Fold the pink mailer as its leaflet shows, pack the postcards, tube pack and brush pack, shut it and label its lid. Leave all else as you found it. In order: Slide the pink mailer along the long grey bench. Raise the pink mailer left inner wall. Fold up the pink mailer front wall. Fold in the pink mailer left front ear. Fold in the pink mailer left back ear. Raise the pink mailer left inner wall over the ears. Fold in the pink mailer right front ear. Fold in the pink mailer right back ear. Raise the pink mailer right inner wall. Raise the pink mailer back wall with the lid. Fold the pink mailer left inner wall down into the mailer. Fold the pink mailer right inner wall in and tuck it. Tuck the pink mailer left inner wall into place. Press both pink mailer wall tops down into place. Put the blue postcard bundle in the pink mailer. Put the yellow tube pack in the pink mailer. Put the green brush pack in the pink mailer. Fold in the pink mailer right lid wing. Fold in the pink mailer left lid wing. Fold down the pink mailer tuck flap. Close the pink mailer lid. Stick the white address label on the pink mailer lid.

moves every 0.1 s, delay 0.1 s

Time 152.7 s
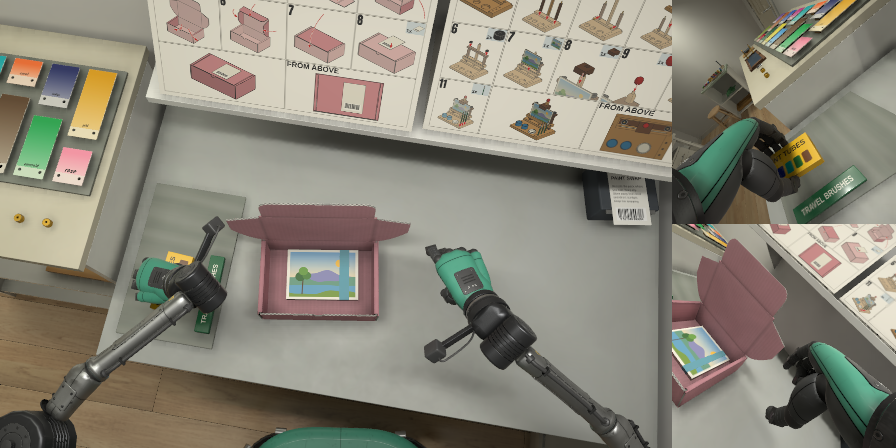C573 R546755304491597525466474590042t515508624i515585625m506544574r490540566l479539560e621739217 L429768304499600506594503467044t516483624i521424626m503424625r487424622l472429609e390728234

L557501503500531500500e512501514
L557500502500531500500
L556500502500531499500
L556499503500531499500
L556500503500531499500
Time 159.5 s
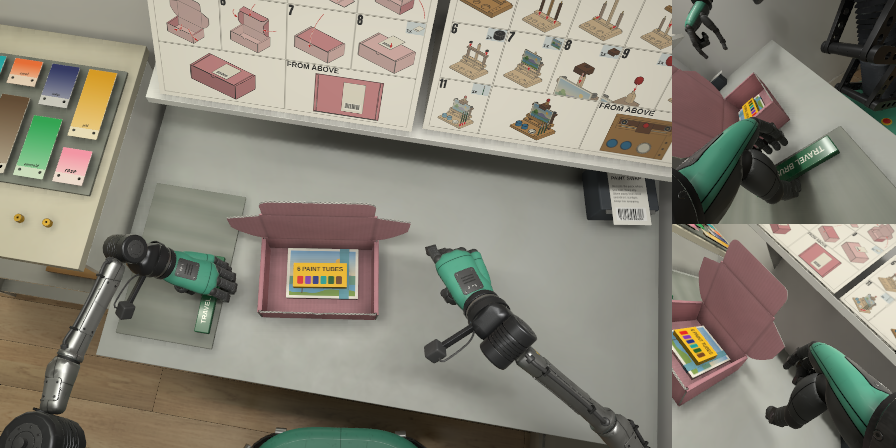C573 R546756304491597525466474590042t515508624i515585625m506544574r490540566l479539560e622740218 L437793302502600494401503515055t515488624i521419625m504418625r487418622l472416609e391735232

L500508500e501500501
hold
hold
Lt500497500i500503500m500503500r500503500l500502500
Lt500491500i500508500m500508500r500508500l500508500
Lt500488500i500512500m500512500r500512500l500511500
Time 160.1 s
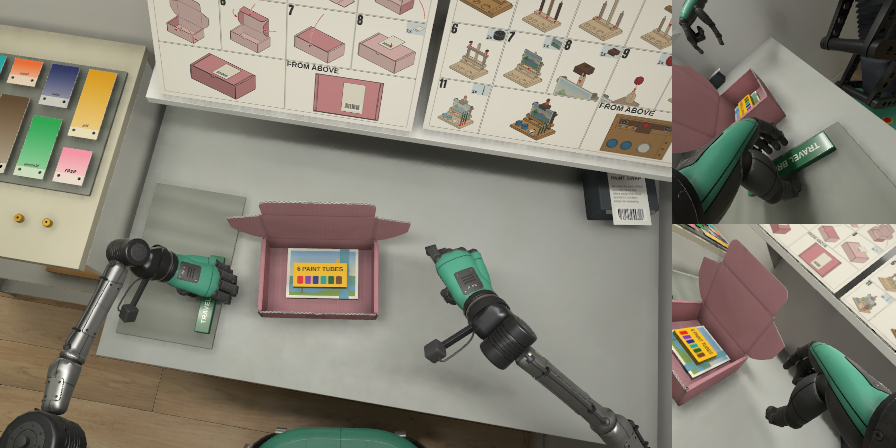C573 R546756304491597525466474590042t515508624i515585625m506544574r490540566l479539560e622739217 L437797301502600494401503514054t515488624i521419625m504419625r487418622l472416609e391735232

Lt500489500i500512500m500512500r500512500l500511500
Lt500490500i500512500m500512500r500512500l500511500
Lt500490500i500505500m500505500r500505500l500505500
Lt500499499i500501499m500500499r500505500l500506500
Lt501492498i500503499m500501499r501502499
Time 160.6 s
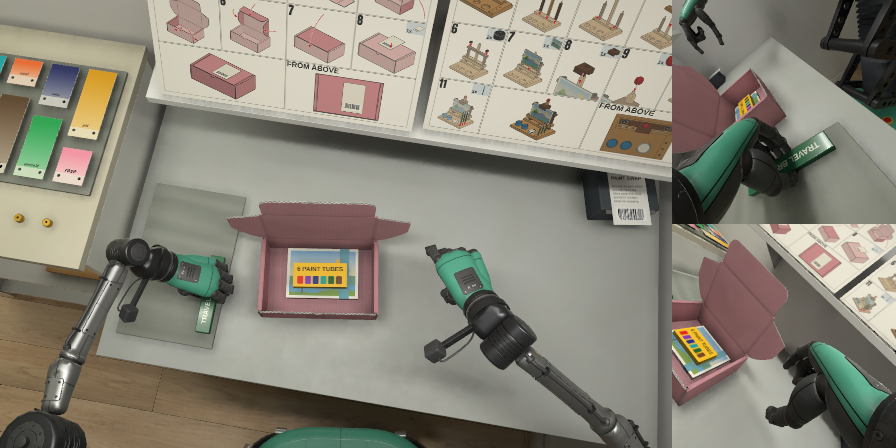C573 R546755304491597525466474590042t515508624i515585625m506544574r490540566l479539560e621739217 L437797301502600494401503514027t515476625i521434626m504434626r487434622l472433609e391735232

Lt501486496i500507498m500503499r501503499
Lt501483495i500508498m500504499
Lt500482495i499510497m500506498l500501500
Li499511497l500502500
hold
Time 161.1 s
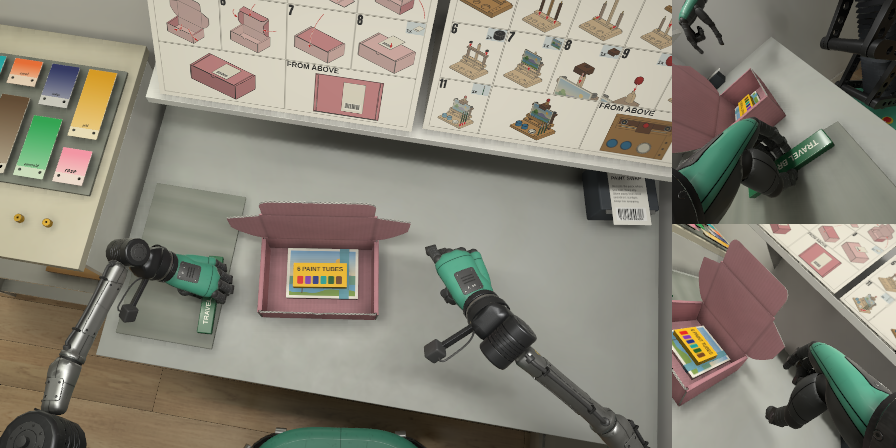C573 R546755304491597525466474590042t515508624i515585625m506544574r490540566l479539560e622739217 L437797301502600494401503514025t516474624i521434625m504434625r488435622l472436609e391735232

hold
L500483500
L500465500
L502447500500498500500
L506440500500494500500
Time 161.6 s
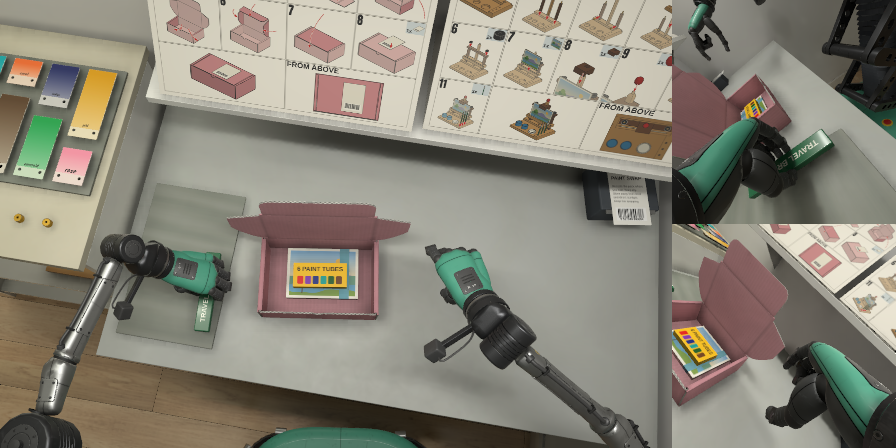C573 R546756304491597525466474590042t515508624i515585625m506544574r490540566l479539560e622739217 L437791302502600495401503514025t516474624i521434625m504434625r488435622l472438609e390734232

L518448502500485500500
L530464503499475500500
L537482504499469500500e493490492
L538492504500468500500
L538499504500468500500
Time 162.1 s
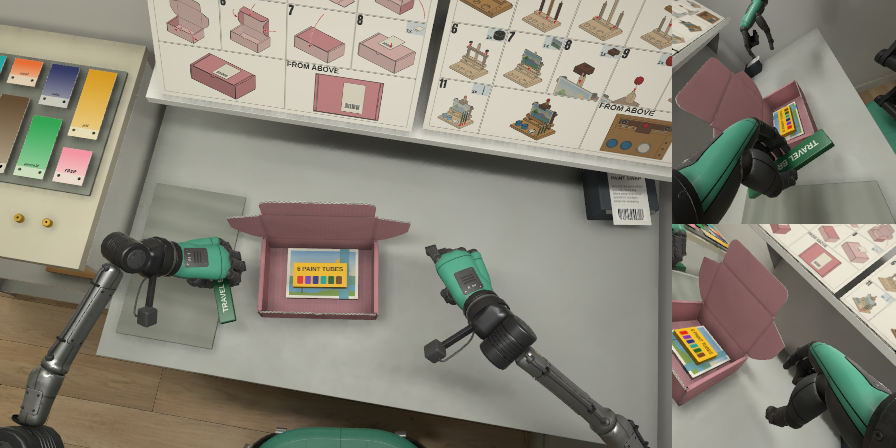C573 R546756304491597525466474590042t515508624i515585625m506544574r490540566l479539560e622739217 L450768303504600495403502477025t516474624i521434625m504434625r488435622l472438609e387727229

L538501504500467500500
L538501505501467500500t499484495
L538501505501467500500
L538501504500467500500
L539500504500468500500
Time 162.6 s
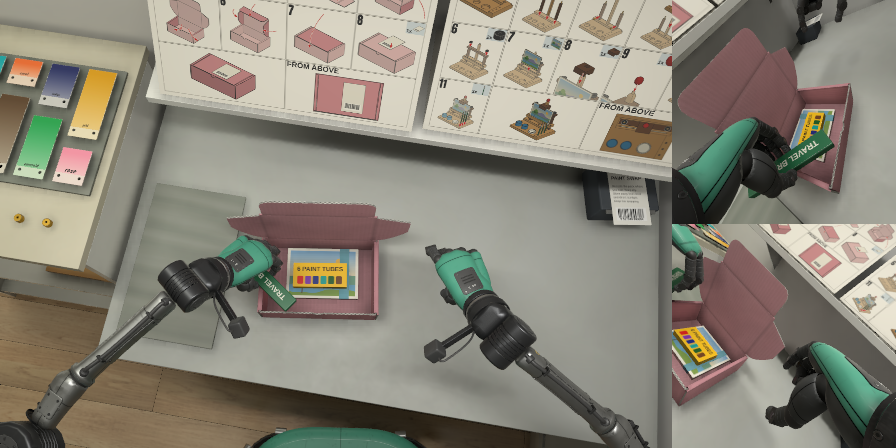C573 R546755304491597525466474590042t515508624i515585625m506544574r490540566l479539560e622739217 L470769305505600498432503427025t515474624i521435625m504435625r488435622l472438609e387726230

L539500504501467500500
L539500505501467500500
L539503506501467500500e539503536
L536508506500469500500
L525517507500478500500
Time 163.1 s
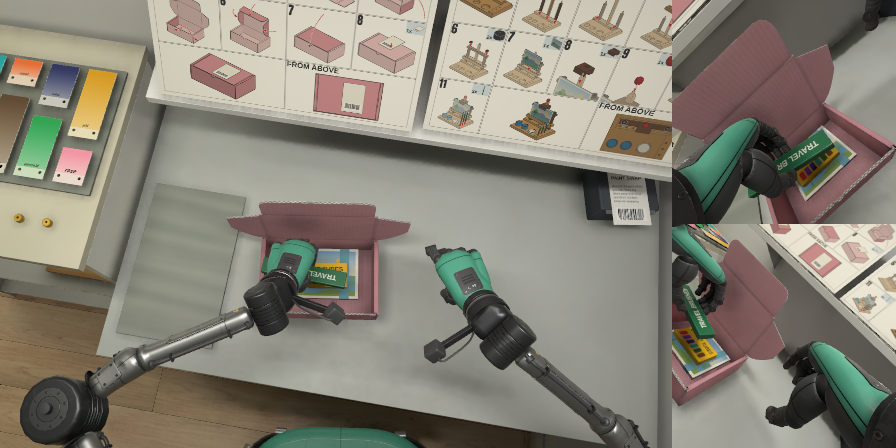C573 R546755304491597525466474590042t515508624i515585625m506544574r490540566l479539560e621739217 L490769308506600502482503402025t515474624i521435625m504435625r488435622l472438609e401727245

L513523507500488500500
L503518504
L500507501
hold
hold
